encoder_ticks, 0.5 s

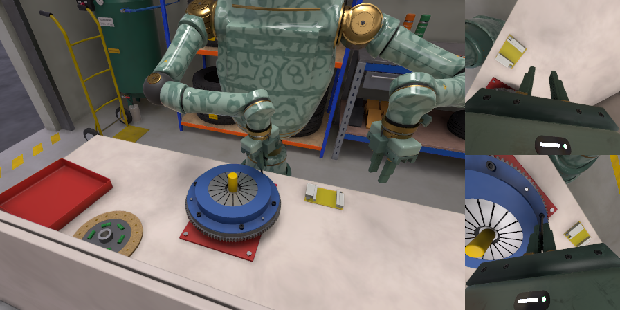R joints 69 9 -91 103 105 -103 66, 303 45 134, -15 9 -98, -85 50 18, 6. L joints 28 70 -29 128 116 -123 27, 339 349 210, 0 1 -100, 87 49 0, 30. Torso joints 402. Base. Camera 925 170 642, -75 -27 -60, -33 94 -1
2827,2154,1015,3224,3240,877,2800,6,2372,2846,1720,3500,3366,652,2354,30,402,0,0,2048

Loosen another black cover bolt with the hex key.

2853,2097,958,3257,3192,810,2849,0,2372,2845,1719,3500,3365,651,2355,30,402,0,0,2048
